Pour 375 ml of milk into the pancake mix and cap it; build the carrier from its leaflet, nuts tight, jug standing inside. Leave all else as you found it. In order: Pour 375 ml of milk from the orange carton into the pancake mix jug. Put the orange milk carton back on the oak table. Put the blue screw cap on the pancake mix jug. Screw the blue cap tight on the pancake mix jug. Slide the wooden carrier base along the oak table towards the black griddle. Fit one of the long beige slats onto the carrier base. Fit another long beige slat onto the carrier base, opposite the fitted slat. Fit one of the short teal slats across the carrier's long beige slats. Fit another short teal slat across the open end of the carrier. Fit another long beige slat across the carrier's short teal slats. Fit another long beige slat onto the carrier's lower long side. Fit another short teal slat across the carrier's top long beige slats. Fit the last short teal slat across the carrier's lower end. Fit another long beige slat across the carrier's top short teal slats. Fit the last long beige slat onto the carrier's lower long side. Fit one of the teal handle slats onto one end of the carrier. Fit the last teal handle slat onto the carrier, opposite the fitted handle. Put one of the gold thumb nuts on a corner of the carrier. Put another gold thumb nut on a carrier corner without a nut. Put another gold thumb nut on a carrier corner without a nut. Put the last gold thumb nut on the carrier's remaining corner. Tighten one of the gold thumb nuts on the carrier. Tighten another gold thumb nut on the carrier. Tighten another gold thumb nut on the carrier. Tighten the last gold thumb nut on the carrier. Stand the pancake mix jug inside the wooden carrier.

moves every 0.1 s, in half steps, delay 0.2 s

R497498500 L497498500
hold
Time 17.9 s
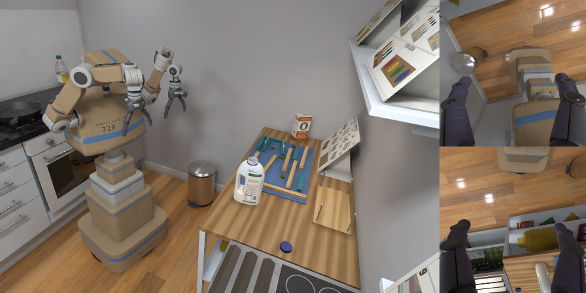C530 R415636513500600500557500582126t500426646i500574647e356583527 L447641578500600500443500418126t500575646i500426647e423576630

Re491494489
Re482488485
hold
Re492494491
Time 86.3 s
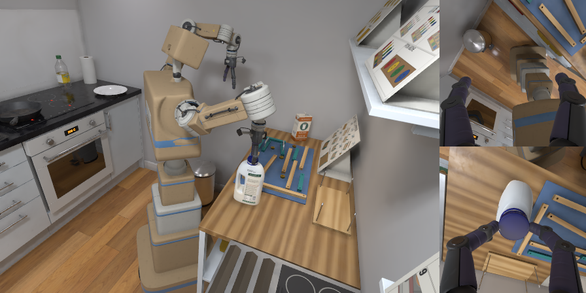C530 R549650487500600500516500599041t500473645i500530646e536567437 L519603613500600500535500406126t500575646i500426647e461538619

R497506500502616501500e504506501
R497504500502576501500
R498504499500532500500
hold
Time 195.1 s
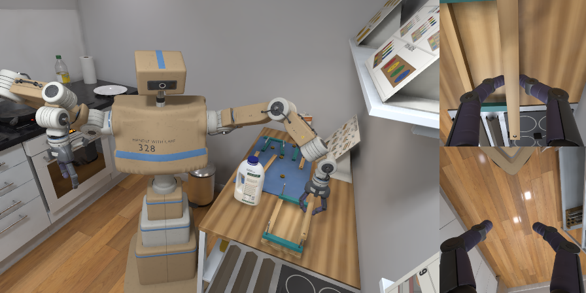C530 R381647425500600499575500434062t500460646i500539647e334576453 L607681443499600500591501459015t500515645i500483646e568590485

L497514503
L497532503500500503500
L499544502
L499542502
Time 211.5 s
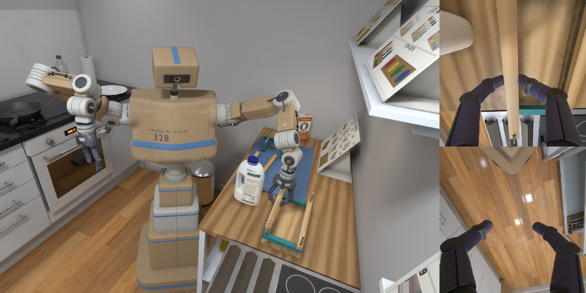C530 R390647451500600499574500433062t500460646i500539647e344576480 L578685456497600502591504459015t500514645i500482646e577590505

L500538503
L500526503
L499516504
hold
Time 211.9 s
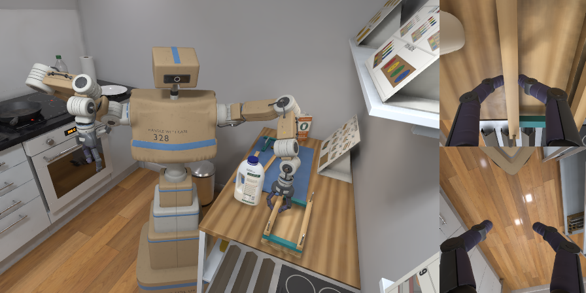C530 R390647451500600499574500433062t500460646i500539647e344576480 L578694456497600502591504459015t500514645i500482646e578594503

Lt500470483i500547466
hold
hold
Lt500484493i500528487
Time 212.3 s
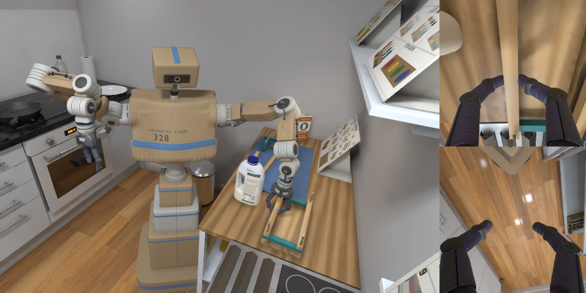C530 R390647451500600499574500433062t500460646i500539647e344576480 L578695456497600502591504459015t500514645i500483646e579596503

L499496502t500499500i500501500
Lt500502500i500498500
Lt500504500i500496500
Lt500508499i500494499
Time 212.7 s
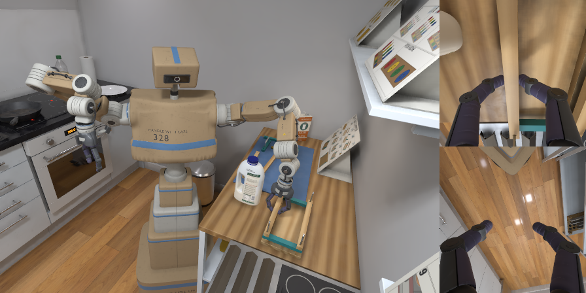C530 R390647451500600499574500433062t500460646i500539647e344576480 L578695456497600502591504459018t500515646i500481647e579596503

Lt500510500i500493500
L499496502t500506500i500497500
L499492502
L500468503
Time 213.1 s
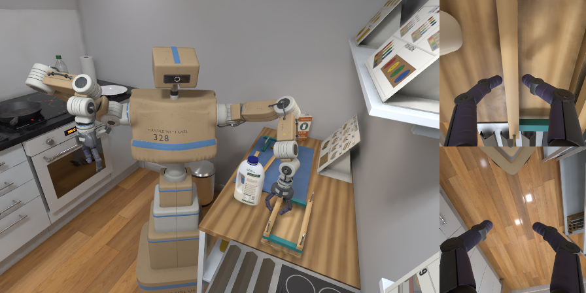C530 R390647451500600500574500433062t500460646i500539647e344576480 L578695456497600502591504459033t500524646i500475646e579596503

L500438506
L505408519
L513396540498500499500
L528412570
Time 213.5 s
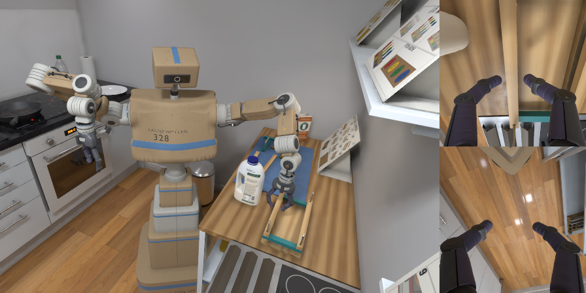C530 R390647451500600500574500433062t500460646i500539647e344576480 L578687456497600502591504459033t500525646i500475646e578592505

L540442596e532484589
L547472612e534498599
L547492618e524498599
L547504618503498497500e513496600
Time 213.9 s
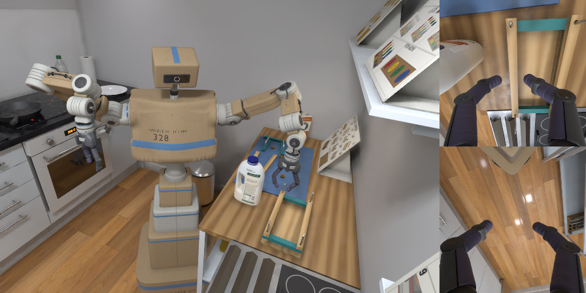C530 R390647451500600500574500433062t500460646i500539647e344576480 L584671471497600500591503459033t500525646i500475646e582584521

L548506621e506498599
L548508624e499500598
L548508624e485492592
L546510622e478490586
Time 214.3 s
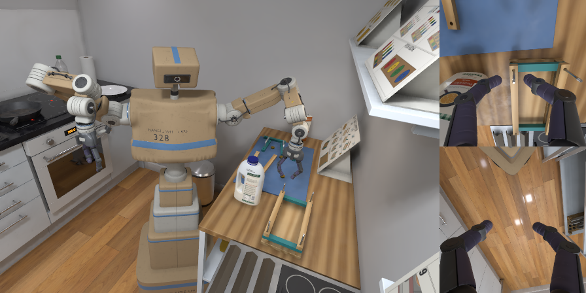C530 R390647451500600500574500433062t500460646i500539647e344576480 L594672495498600500592502460033t500525646i500475646e586585543

L546510622e473490579
L548510621501500498500e474498575
L546510619e475502565
L546510619
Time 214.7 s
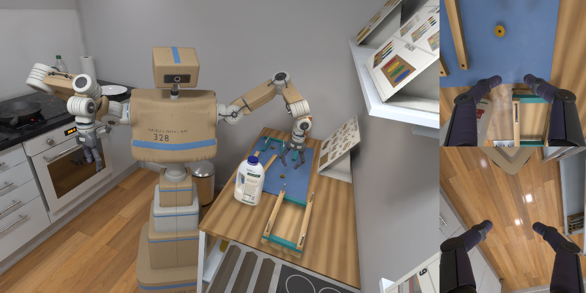C530 R390647451500600500574500433062t500460646i500539647e344576480 L604675520498600500592502460033t500525646i500475646e582584563

L546512619501498498500
L547512618
L546514619
L547514618501500496500
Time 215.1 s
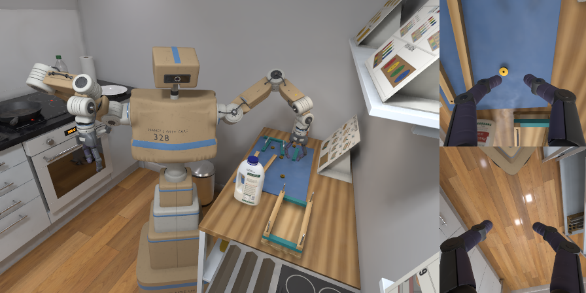C530 R390647451500600500574500433062t500460646i500539647e344576480 L614678544498600500592502461033t500525646i500475646e577584575

L547514618
L546514617
L546516617
L546516614
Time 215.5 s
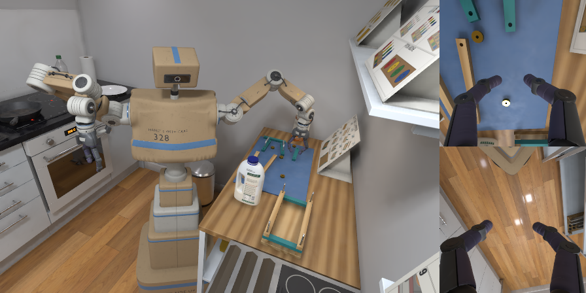C530 R390647451500600500574500433062t500460646i500539647e344576480 L624682568499600499592501461033t500525646i500475646e575586580

L544516613
L538514597501498496500
L530510577
L515504541
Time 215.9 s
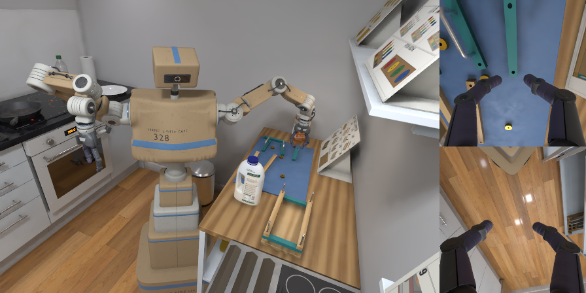C530 R390647451500600500574500433062t500460646i500539647e344576479 L633686592499600499592501461033t500525646i500475646e580593579

L506500515
hold
hold
L497498500500500500500
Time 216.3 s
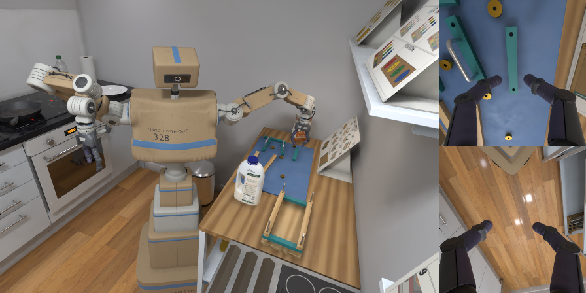C530 R390647451500600500574500433062t500460646i500539647e344576480 L637687599500600500592500461033t500525646i500475646e583599579

hold
L497514500
L497546500
L497566500
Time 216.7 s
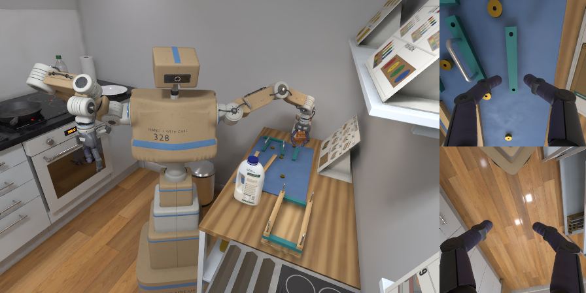C530 R390647451500600499574500433062t500460646i500539647e344576479 L637687599500600500592500461033t500525646i500475646e583599579

L499568502
L499554502
L499534502
L499518502
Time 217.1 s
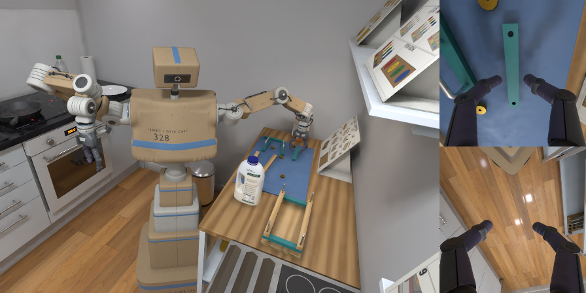C530 R390647451500600500574500433062t500460646i500539647e344576479 L637701599500600499592500461033t500525646i500475646e585606580

hold
L497500500
hold
hold
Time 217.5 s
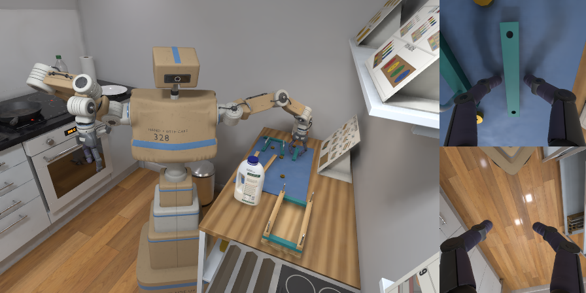C530 R390647451500600500574500433062t500460646i500539647e344576480 L637704599500600500592500461033t500525646i500475646e585610580

hold
hold
L496496502
hold
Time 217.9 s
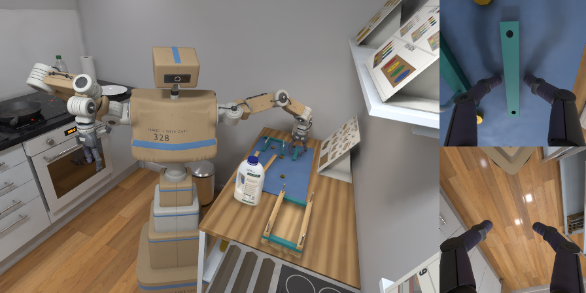C530 R390647451500600499574500433062t500460646i500539647e344576479 L637705599500600500592500461033t500525646i500475646e585610580

L496496502
hold
hold
Lt500496500i500505500
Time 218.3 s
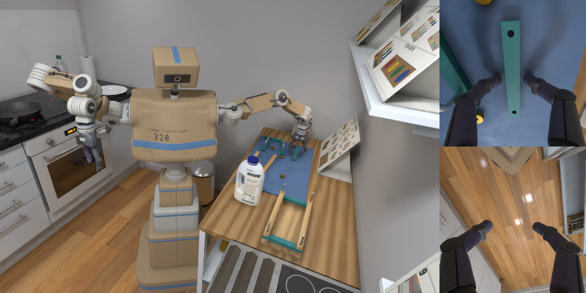C530 R390647451500600499574500433062t500460646i500539647e344576479 L636705599500600500592500461033t500525646i500475646e585610580

hold
Lt500496500
Lt500496500i500505500
Lt500496500i500505500
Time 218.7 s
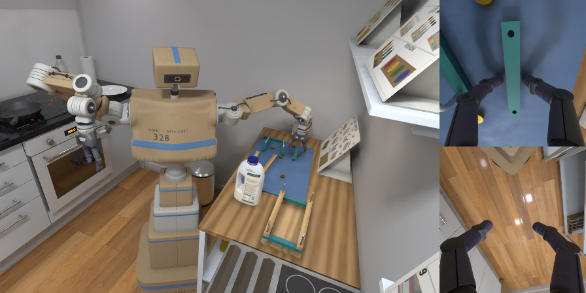C530 R390647451500600499574500433062t500460646i500539647e344576479 L636705599500600500592500461026t500522646i500479646e585610580

Lt500496500
Lt500499500i500502500
Lt500489496i500518493
Lt500476488i500535480
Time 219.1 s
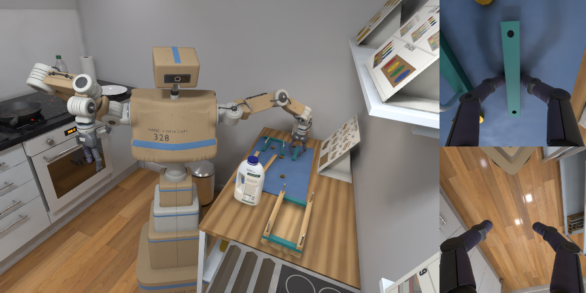C530 R390647451500600499574500433062t500460646i500539647e344576479 L636705599500600500592500461020t500518646i500482647e585610580

Lt500467481i500545468
L499492502t500468481i500544469
L497468500500498500500
L497440495500494500500
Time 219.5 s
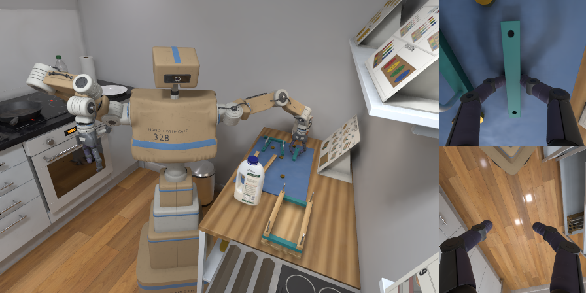C530 R390647451500600499574500433062t500460646i500539647e344576479 L636705599500600500592500461015t500516645i500485646e585610580

L487422466500478500500
L480418431500464500500
L471432400499454502500
L470452383499452502500
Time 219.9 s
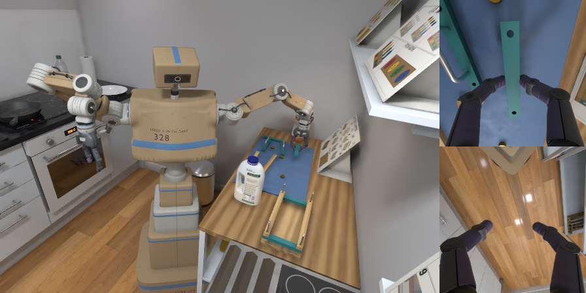C530 R390647451500600499574500433062t500460646i500539647e344576479 L635693594500600500596500471015t500516644i500485646e583602580

L468464377499452502500
L468468377499452502500
L466470378497452500500
L465474377497452500500
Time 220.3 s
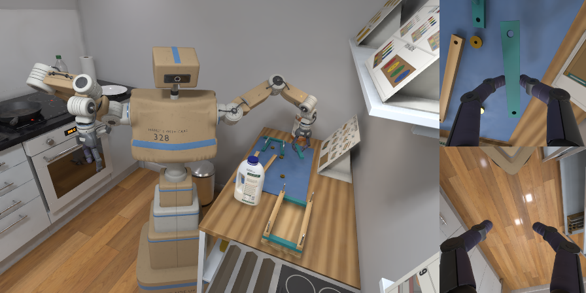C530 R390647451500600499574500433062t500460646i500539647e344576479 L629683570501600501600499504015t500516644i500485646e578591580

L466474375499452502500e520498467
L466474375499452502500e524490450
L466476372497452503500e523484438
L465480374496452502500e521486431
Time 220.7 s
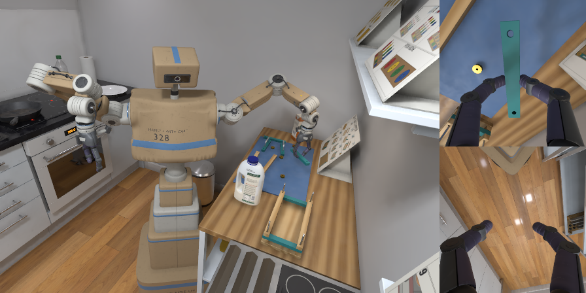C530 R390647451500600499574500433062t500460646i500539647e344576480 L623678545501600501593499537015t500516644i500485646e580590576

L466480378497452500500e519486424
L465480377497452500500e518490416
L466480378497452500500e510484410
L468482374497452500500e507488401
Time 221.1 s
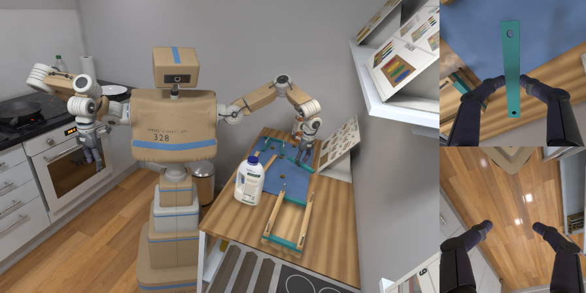C530 R390647451500600499574500433062t500460646i500539647e344576480 L617674519501600501575499566015t500516644i500485646e585587562

L468482374497452500500e501492396
L470484381497454500500e494494398
L478488424497470500500
L490492471
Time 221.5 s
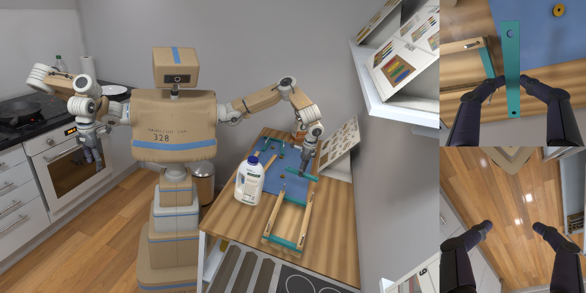C530 R390647451500600499574500433062t500460646i500539647e344576480 L610671493501600501549499587015t500516644i500485646e586584542

hold
hold
hold
hold
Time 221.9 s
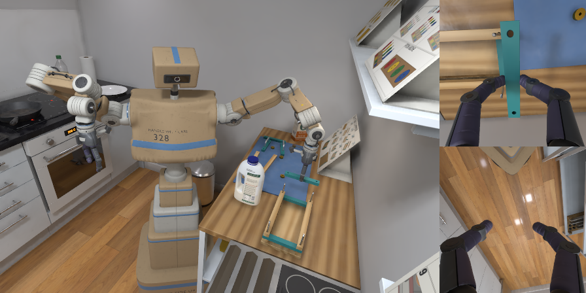C530 R390647451500600499574500433062t500460646i500539647e344576480 L608670486500600500541499591015t500516644i500485646e585583534

hold
L499496502
hold
hold
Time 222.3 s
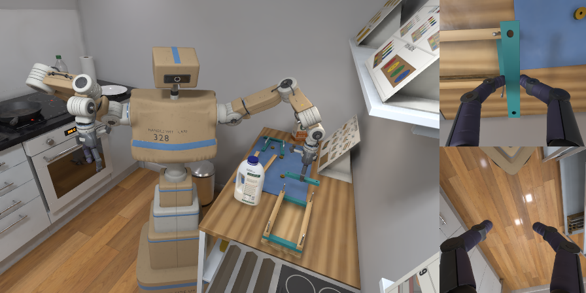C530 R390647451500600500574500433062t500460646i500539647e344576480 L609670486500600500541500591015t500516644i500485646e585584534

L493504489
L487512478499500502500
L483516470
L483516473
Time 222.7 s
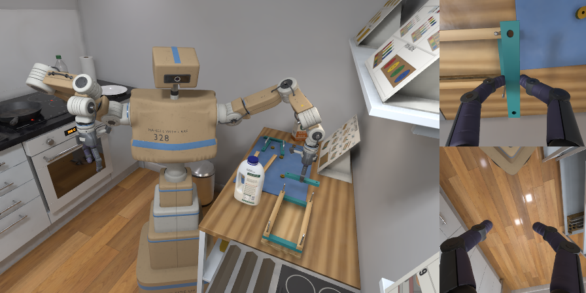C530 R390647451500600499574500433062t500460646i500539647e344576480 L608671485500600500541500591015t500516644i500485646e585584533

L490514484
L495512496
L497514500
L497514503
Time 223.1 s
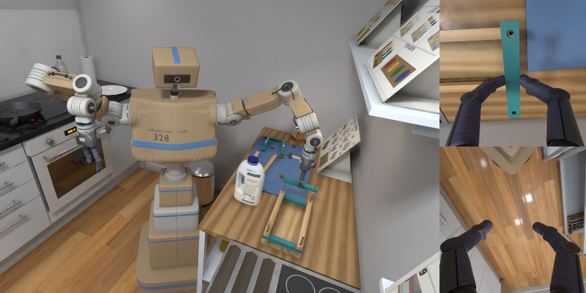C530 R390647450500600500574500433062t500460646i500539647e344576480 L606675480500600500541500591015t500516644i500485646e585585529

hold
hold
hold
hold
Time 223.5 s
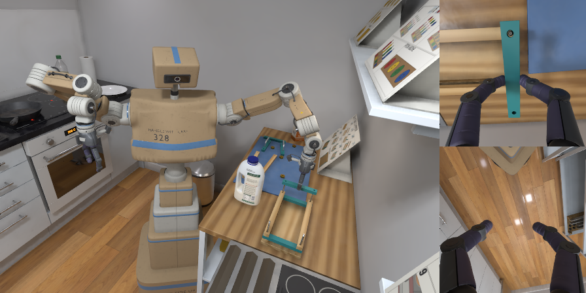C530 R390647451500600499574500433062t500460646i500539647e344576480 L606678480500600500541500591015t500516644i500485646e586587528

hold
hold
hold
hold
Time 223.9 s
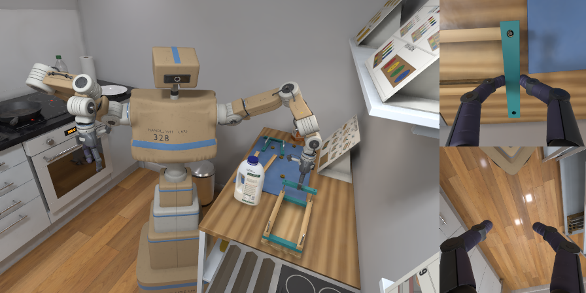C530 R390647451500600499574500433062t500460646i500539647e344576480 L606678480500600500541500591015t500516644i500485646e586587528

L497508503
L497516503
L497512503
hold
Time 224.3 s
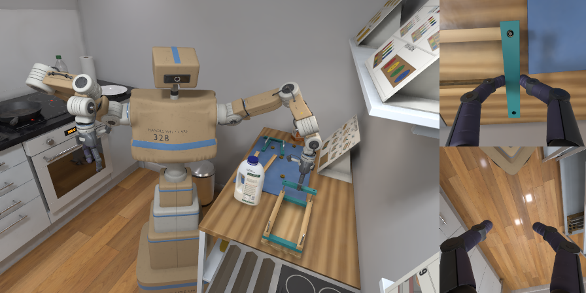C530 R390647451500600499574500433062t500460646i500539647e344576480 L606679480500600500541500591015t500516644i500485646e586587528

hold
hold
L499516502
L499536502499500502500
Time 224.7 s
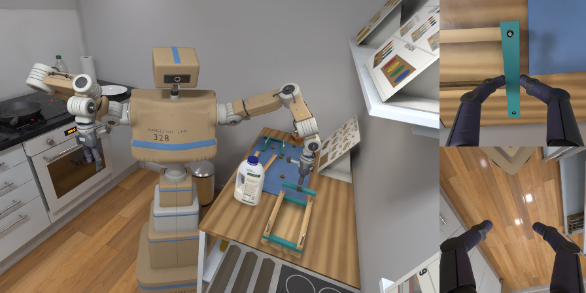C530 R390647451500600499574500433062t500460646i500539647e344576480 L606681480500600500541500591015t500516644i500485646e587588528

L497546503
L497542503
L497528503
L499514502
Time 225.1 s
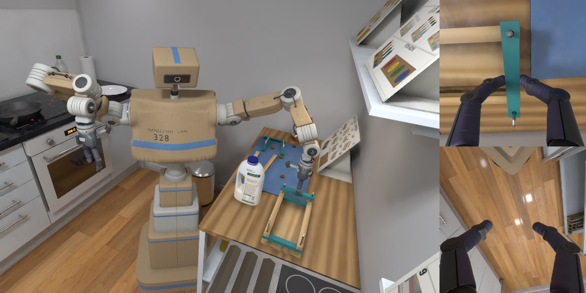C530 R390647451500600499574500433062t500460646i500539647e344576480 L606688480499600499541501591015t500516644i500485646e588592527

L497502500
hold
hold
hold
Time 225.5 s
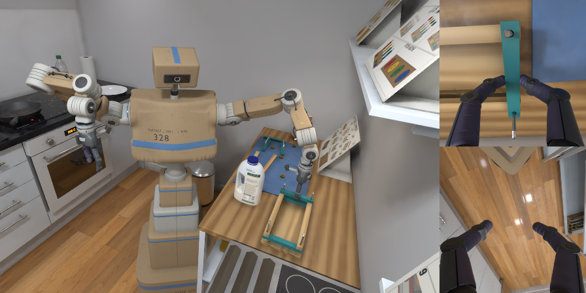C530 R390647451500600499574500433062t500460646i500539647e344576480 L606691480499600499541501591015t500516644i500485646e589594527

Lt500484493i500526488
Lt500499500i500501500
Lt500502500i500498500
Lt500504500i500496500
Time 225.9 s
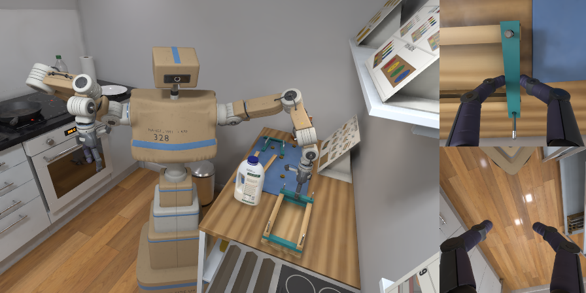C530 R390647451500600500574500433062t500460646i500539647e344576480 L606691480499600499541501591016t500516645i500484646e589594527

Lt500506500i500493500
Lt500507500i500492500
Lt500504501i500495501
L497490503
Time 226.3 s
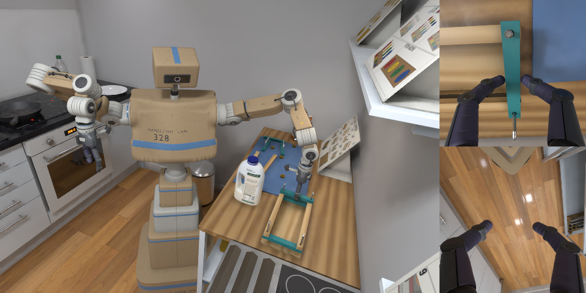C530 R390647451500600500574500433062t500460646i500539647e344576480 L606692480499600499541501591026t500522645i500479646e589594527

L500466506
L505442512
L525438545500500497500
L547446581500500494500
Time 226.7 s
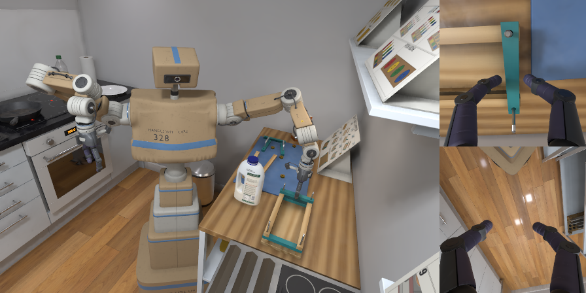C530 R390647451500600500574500433062t500460646i500539647e344576480 L606688480499600499541501591033t500525646i500475647e589593527

L565464606500498494500
L568482612498498496500
L568494615501500496500e498504571
L566496618502500494500e493498562
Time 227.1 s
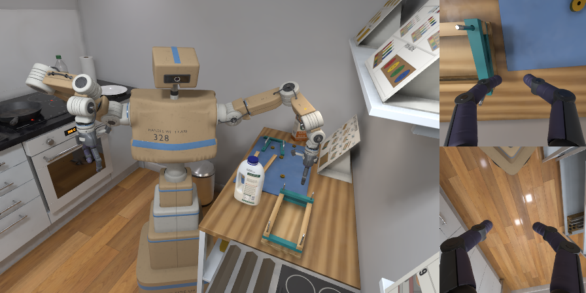C530 R390647451500600500574500433062t500460646i500539647e344576480 L616679496501600497540502591033t500525646i500475647e589590541

L565494622501498493500e488492558
L559494620
L552494625500500494500
L545494627501500493500
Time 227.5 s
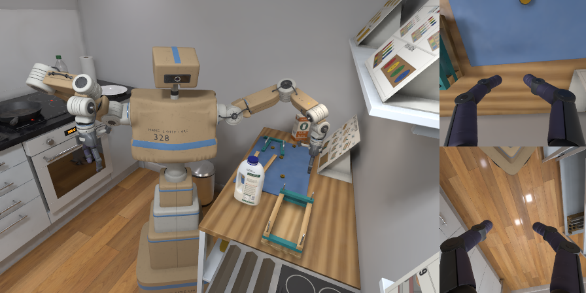C530 R390647451500600500574500433062t500460646i500539647e344576480 L630678520504600496540502592033t500525646i500475647e588590556

L536496629501498493500
L527494632500498494500
L516494631
L507494629500500494500
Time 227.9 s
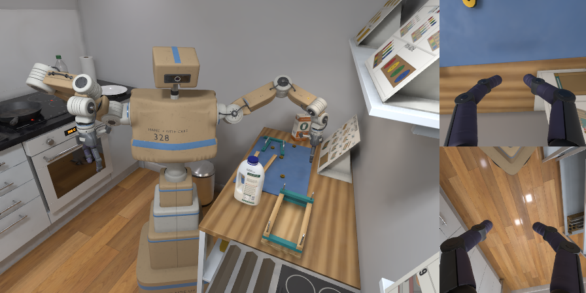C530 R390647451500600500574500433062t500460646i500539647e344576480 L639678546508600495540501592033t500525646i500475647e584589567

L498496634
L488496633500498494500
L477494630500498494500
L469494628500498494500
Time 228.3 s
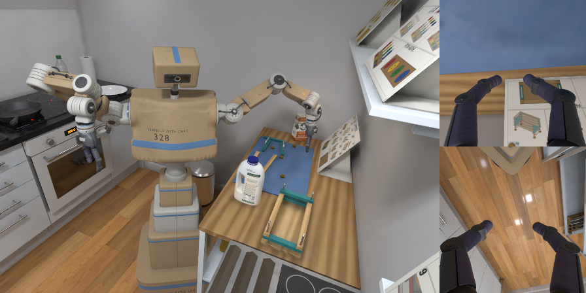C530 R390647451500600500574500433062t500460646i500539647e344576480 L641678573510599494540501592033t500525646i500475647e579589577

L459496627
L452496626501500496500
L445496621500500494500
L440496619
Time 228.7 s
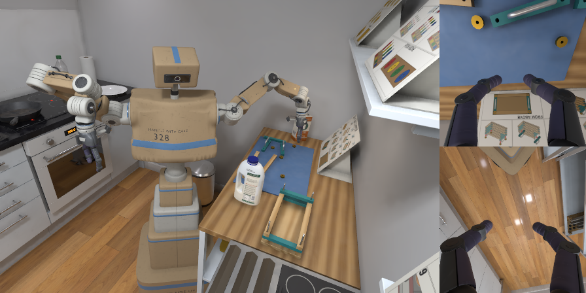C530 R390647451500600500574500433062t500460646i500539647e344576479 L634677599514599493539501592033t500525646i500475647e571590588

L435496615498498496500
L435498615
L435508612500498497500
L438522605501500496500
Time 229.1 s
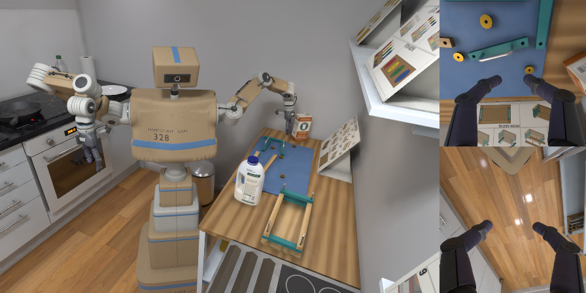C530 R390647451500600500574500433062t500460646i500539647e344576479 L621677624517598492538501592033t500525646i500475647e562591597

L452540582501500496500e486562532
L469550552500500497500
L486538523
L495514506
